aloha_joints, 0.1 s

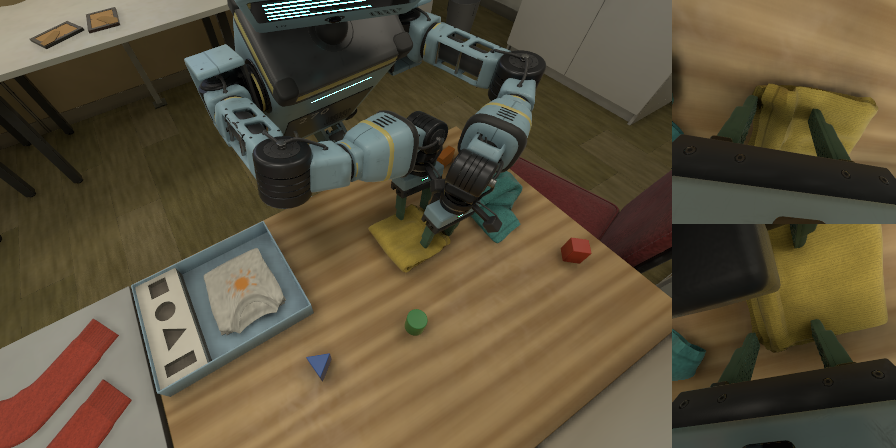R joints 136 5 -101 101 88 -87 96, 466 23 781, 17 -13 -98, -3 -99 12, 63. L joints 126 17 -91 84 94 -83 -114, 558 24 778, -3 -12 -99, 0 -99 12, 63. Torso joints 255. Base. Camera 813 -358 1456, -51 24 -83, 52 85 -6
[2.200, 0.292, -1.587, 1.460, 1.645, -1.457, -1.982, 0.57, 2.370, 0.093, -1.761, 1.756, 1.543, -1.510, 1.674, 0.57, 0.255, 0.000, 0.000, 0.000]

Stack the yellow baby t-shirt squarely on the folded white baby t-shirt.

[2.193, 0.291, -1.588, 1.456, 1.646, -1.457, -1.985, 0.57, 2.364, 0.093, -1.765, 1.756, 1.537, -1.506, 1.674, 0.57, 0.255, 0.000, 0.000, 0.000]
